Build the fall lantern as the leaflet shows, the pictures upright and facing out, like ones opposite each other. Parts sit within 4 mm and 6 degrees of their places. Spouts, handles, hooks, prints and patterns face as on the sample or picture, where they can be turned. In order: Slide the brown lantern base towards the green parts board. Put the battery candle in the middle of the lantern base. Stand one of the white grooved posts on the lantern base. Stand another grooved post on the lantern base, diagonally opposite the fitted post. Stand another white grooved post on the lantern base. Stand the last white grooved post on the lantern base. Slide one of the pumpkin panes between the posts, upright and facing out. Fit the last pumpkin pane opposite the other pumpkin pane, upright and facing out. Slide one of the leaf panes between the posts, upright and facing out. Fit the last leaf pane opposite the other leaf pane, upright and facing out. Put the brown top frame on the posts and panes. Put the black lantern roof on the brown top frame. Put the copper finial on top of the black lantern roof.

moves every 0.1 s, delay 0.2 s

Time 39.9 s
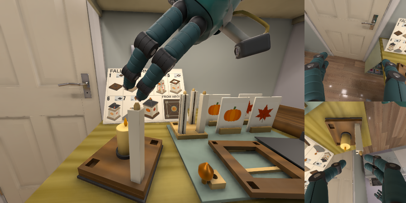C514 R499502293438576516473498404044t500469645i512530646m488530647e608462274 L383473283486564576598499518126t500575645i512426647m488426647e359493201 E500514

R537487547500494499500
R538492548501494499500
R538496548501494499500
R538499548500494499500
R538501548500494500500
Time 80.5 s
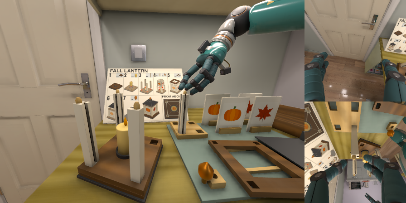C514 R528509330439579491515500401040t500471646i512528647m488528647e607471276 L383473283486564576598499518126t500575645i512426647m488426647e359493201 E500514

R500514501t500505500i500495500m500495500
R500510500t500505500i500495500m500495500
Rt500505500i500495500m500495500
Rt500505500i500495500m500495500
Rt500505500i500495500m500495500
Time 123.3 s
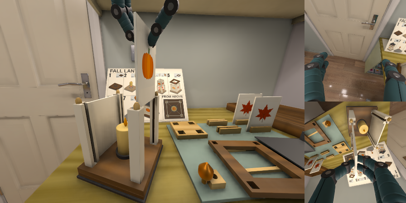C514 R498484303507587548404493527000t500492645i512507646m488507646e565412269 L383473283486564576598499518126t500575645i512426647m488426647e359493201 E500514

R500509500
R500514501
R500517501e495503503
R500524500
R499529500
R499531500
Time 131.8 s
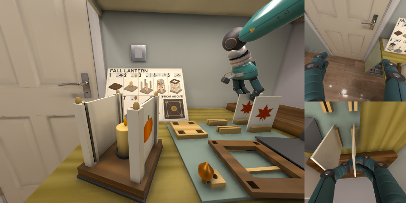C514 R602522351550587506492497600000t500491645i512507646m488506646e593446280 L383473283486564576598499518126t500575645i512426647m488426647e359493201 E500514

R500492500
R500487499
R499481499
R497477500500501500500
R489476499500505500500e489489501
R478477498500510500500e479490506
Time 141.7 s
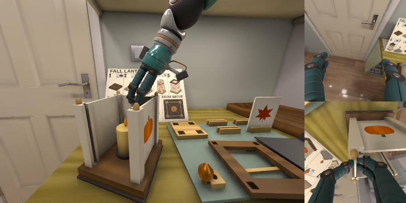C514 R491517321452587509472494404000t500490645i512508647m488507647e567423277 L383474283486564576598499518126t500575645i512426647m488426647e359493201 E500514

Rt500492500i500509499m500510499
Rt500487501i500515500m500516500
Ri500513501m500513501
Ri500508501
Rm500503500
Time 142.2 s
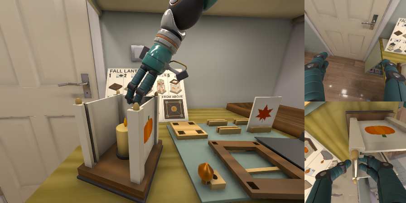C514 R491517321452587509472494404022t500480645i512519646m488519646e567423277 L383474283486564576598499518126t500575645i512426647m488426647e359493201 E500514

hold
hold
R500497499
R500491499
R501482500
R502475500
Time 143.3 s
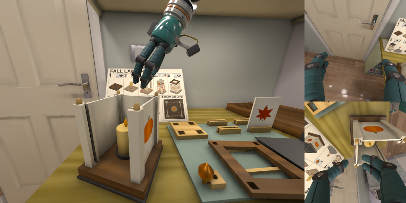C514 R498502322452588509474496404032t500475646i512523647m488524647e574418272 L383474283486564576598499518126t500575645i512426647m488426647e359493201 E500514

R559491509501496498500
R560495510500497499500
R559497510500497499500
R559499510501497498500e535518488
R560500510501497498500e531518489
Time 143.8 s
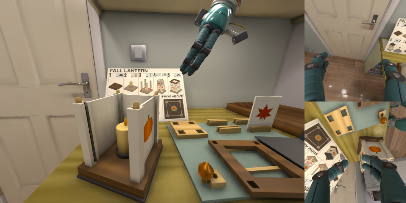C514 R529496326454588507480497402032t500475646i512523647m488524647e595420264 L383473283486564576598499518126t500575645i512426647m488426647e359493201 E500514

R560501510500497499500e524515490
R559501509501497499500e519512491
R559505509501496499500e516514495
R559503510501496499500e513513496
R559504510501496498500e509512500
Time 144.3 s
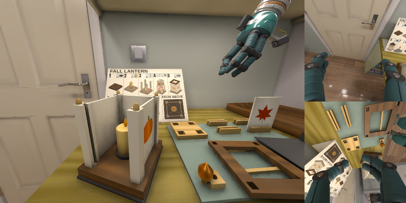C514 R562497330455589505486499401032t500475646i512523647m488524647e610429258 L382474283486564576598499518126t500575645i512426647m488426647e359493201 E500514

R559506510501495498500
R555510510501494498500
R548514509502493497500
R538519507502492497500
R529524506501493498500
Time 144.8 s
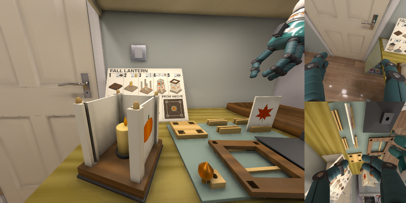C514 R594500335457590503496501400032t500475646i512523647m488524647e614436259 L383473283486564576598499518126t500575645i512426647m488426647e359493201 E500514

R518524504501495498500
R508518502
R501510501
R499506500500500500500
hold
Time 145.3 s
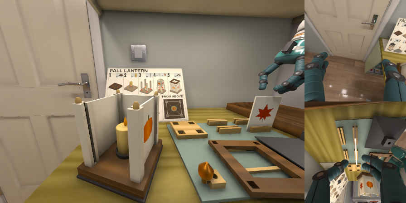C514 R605510336460592500505502400032t500475646i512523647m488524647e614445264 L383473283486564576598499518126t500575645i512426647m488426647e359493201 E500514

hold
hold
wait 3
R501505500500500499500t500506500i500495500m500495500
R502511499499500499500
R502516499t500506500i500494500m500495500
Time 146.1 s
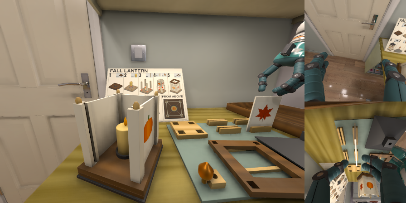C514 R605512336460592500505503400032t500475646i512523647m488524647e614445264 L383473283486564576598499518126t500575645i512426647m488426647e359493201 E500514

R501518500t500506500i500494500m500495500
R500516500500500499500t500506500i500494500m500495500
R500512500t500506500i500494500m500495500e498502503
R500507500t500506500i500494500m500495500e497499503
Rt500506500i500494500m500495500e499500501
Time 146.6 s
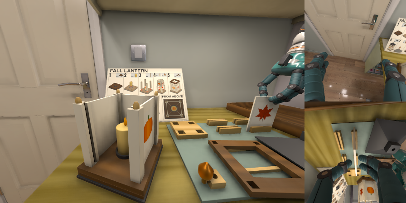C514 R605520336462592499506501400014t500485646i512515647m488516647e614448265 L383473283486564576598499518126t500575645i512426647m488426647e359493201 E500514

Rt500506500i500494500m500495500
Rt500506500i500494500m500495500
Rt500501499i500499499m500495500
Ri500499499m500495500
Rt500507497i500494497m500497498
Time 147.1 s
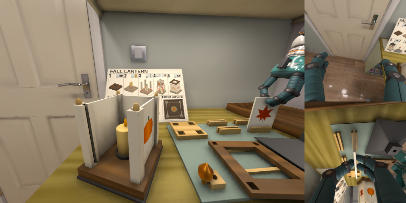C514 R605522336462592499506501400002t500491646i512509648m488510647e614449265 L383474283486564576598499518126t500575645i512426647m488426647e359493201 E500514

Rt500516493i500488495m500492496
Rt500523488i500483492m500487493
Rt500522488i500482492m500485493
Rm500484492
R500499500
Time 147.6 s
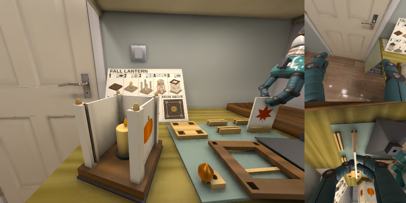C514 R605522336462592499506501400000t500493645i512508647m488509646e614449265 L383474283486564576598499518126t500575645i512426647m488426647e359493201 E500514

R500497500
R500493500
R500488500
R500482500
R498476499
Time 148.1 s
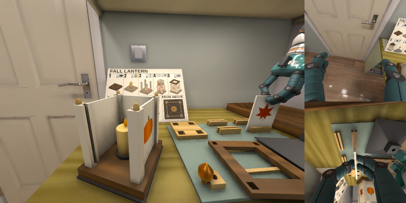C514 R605520336462592499506501400000t500493645i512508647m488508646e614448265 L383474283486564576598499518126t500575645i512426647m488426647e359493201 E500514

R491471496
R482469493
R469468488
R458468484499501500500e501474484
R451470482e500475484
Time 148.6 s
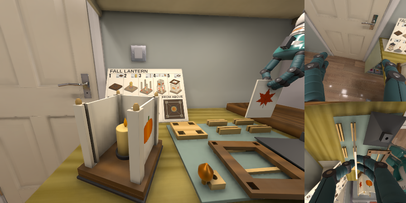C514 R600506334462592499505502400000t500493645i512508647m488508646e614442262 L383474283486564576598499518126t500575645i512426647m488426647e359493201 E500514

R449473481499501500500e499480486
R449475481499502501500e497481488 Le500499499
R449478481499502501500
R448481480499503500500
R446477480499504500500
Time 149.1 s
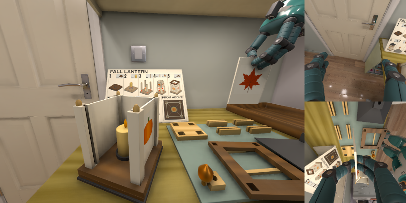C514 R575492326461592500503501400000t500493645i512508647m488508646e613430253 L382474283486563576598499518126t500575645i512426647m488426647e359493200 E500514

R447480480498504501500e485481499
R447482480499504501500
R446482480499505500500e485486502
R446482480499506501500
R446484480498506501500
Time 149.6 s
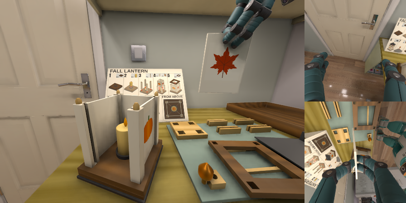C514 R546481316461592501496499400000t500493645i512508647m488508646e607419252 L383474283486564576598499518126t500575645i512426647m488426647e359493201 E500514

R446485479498506501500
R445485479499506501500
R445486479499506501500
R445489479498506501500e468486505
R446492480498507501500e465487505
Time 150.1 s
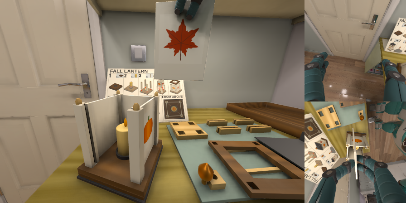C514 R513471305461592504484497401000t500493645i512508647m488508646e595411254 L383474283486564576598499518126t500575645i512426647m488426647e359493201 E500514

R453499482499507501500
R460504484500506501500
R469514488499504501500
R477519492499503501500
R488518496
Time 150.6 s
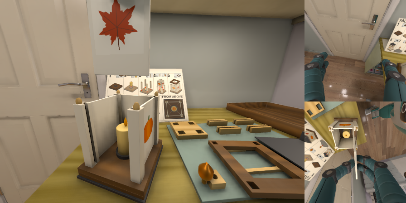C514 R487470296460592506472495404000t500493645i512508647m488508646e576403256 L383473283486564576598499518126t500575645i512426647m488426647e359493201 E500514

R496513498
R500507500
R500504500
R500502501
hold
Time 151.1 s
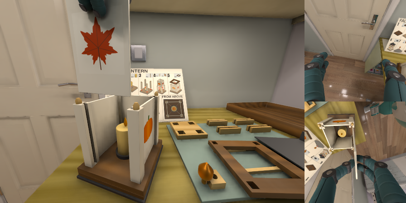C514 R483477294460591507471494405000t500493645i512508647m488508646e570403258 L383473283486564576598499518126t500575645i512426647m488426647e359493201 E500514

hold
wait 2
R498503501501501498500
R497506502501501497500
R497508502
R499508501500501499500
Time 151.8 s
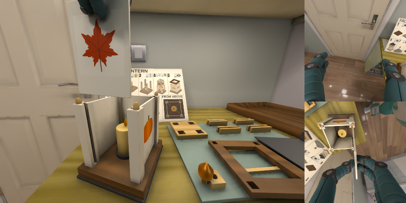C514 R482478294461592507470495405000t500493645i512508647m488508646e569403258 L383473283486564576598499518126t500575645i512426647m488426647e359493201 E500514

R501506500
R501503500
R500502500
hold
R500500500
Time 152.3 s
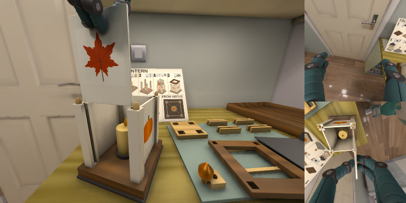C514 R482481295463593508469496405000t500493645i512508647m488508646e567403259 L383473283486564576598499518126t500575645i512426647m488426647e359493201 E500514

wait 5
R500501499
R500502499
R500502500
R500502500
R500502500t500520489i500482491m500483491
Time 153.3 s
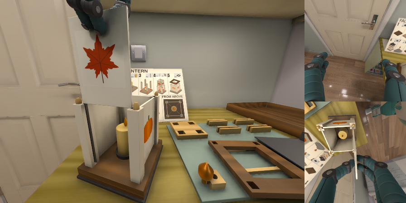C514 R482482294463592508469496405000t500493645i512508647m488508646e567403259 L383473283486564576598499518126t500575645i512426647m488426647e359493201 E500514

hold
hold
hold
hold
hold
R500504500500499500500
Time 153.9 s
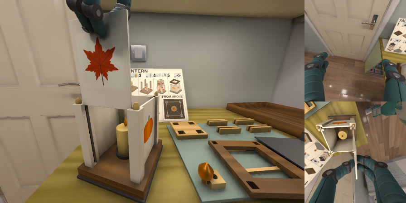C514 R482483294463593508469496405000t500493645i512508647m488508646e567403259 L383473283486564576598499518126t500575645i512426647m488426647e359493201 E500514

R500509500500499499500
R500514500
R500517501
R500524501500499500500
R500529500
R500532500
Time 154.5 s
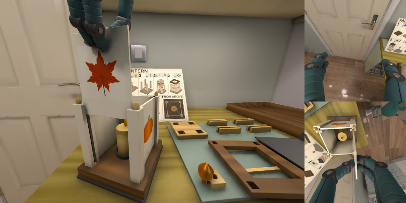C514 R482488295464593507470496405000t500493645i512508647m488508646e565404261 L383473283486564576598499518126t500575645i512426647m488426647e359493201 E500514

R500532500
R500532501
R500531501
R501527501
R500522500
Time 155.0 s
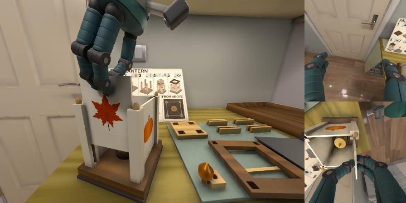C514 R482505294463593507471495404000t500493645i512508647m488508646e560409266 L383473283486564576598499518126t500575645i512426647m488426647e359493201 E500514

R500515500
R500510500
R501506500
R500503500
R500501500
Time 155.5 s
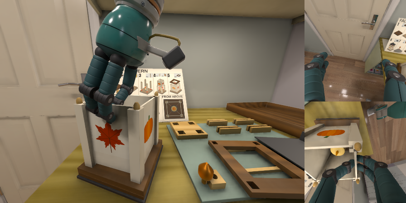C514 R482516294463593507471495404000t500493645i512508647m488508646e556412269 L383473283486564576598499518126t500575645i512426647m488426647e359493201 E500514

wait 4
Rt500510495i500490496m500492496
Rt500501500i500499500m500499500
Rt500498500i500501500m500501500
Rt500497500i500503500m500503500
Rt500497500i500504500m500504500
Rt500491500i500508500m500508500
Rt500484499i500515499m500516500
Rt500478499i500520499m500522500
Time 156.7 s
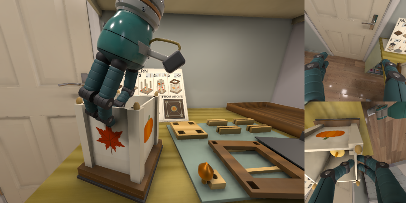C514 R482517294463593507471495404006t500489646i512512647m488512646e555412270 L383474283486564576598499518126t500575645i512426647m488426647e359493201 E500514

Rt500483500m500516501
Rm500509500
Rm500503500
hold
R500496500
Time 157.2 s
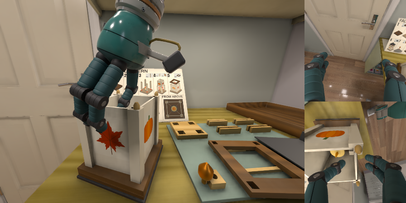C514 R482517294463593507471495404048t500467646i512532646m488532647e555412270 L383473283486564576598499518126t500575645i512426647m488426647e359493201 E500514

R500490500
R501482500
R504475500501498499500
R511472499502491497500
R523471499503481495500
R534478500504474494500
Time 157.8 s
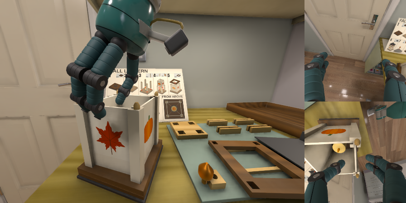C514 R483509294464593507472496404049t500466646i512533646m488533647e559410267 L383473283486564576598499518126t500575645i512426647m488426647e359493201 E500514

R541489501505469493500
R546502502504466493500
R551513504503463493500e537521505
R553522505503462493500e535522504
R553528505502462494500e531524505
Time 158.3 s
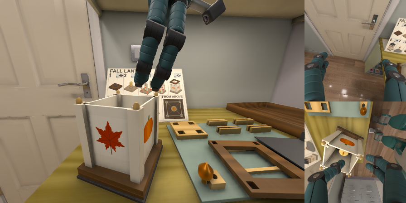C514 R501501294473596499521504402049t500466646i512533646m488533647e580414267 L383473283486564576598499518126t500575645i512426647m488426647e359493201 E500514

R551532507501462496500e528527504
R549536508499462496500e523529507
R544538510499462497500e518529508
R539543512498461498500e509530512
R531543512497464499500e503530514
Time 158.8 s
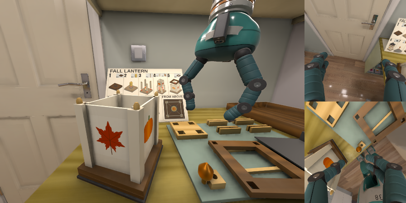C514 R530516296487598487580502440049t500466646i512533646m488533647e596428269 L383473283486564576598499518126t500575645i512426647m488426647e359493201 E500514

R523541511497471500500e498527514
R515534507498480500500
R507522503499490500500
R502512501
R500506500
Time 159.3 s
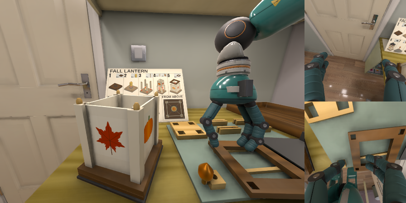C514 R546538301498597477600500493049t500466646i512533646m488533647e599443276 L383474283486564576598499518126t500575645i512426647m488426647e359493200 E500514

R499503500
hold
hold
hold
hold
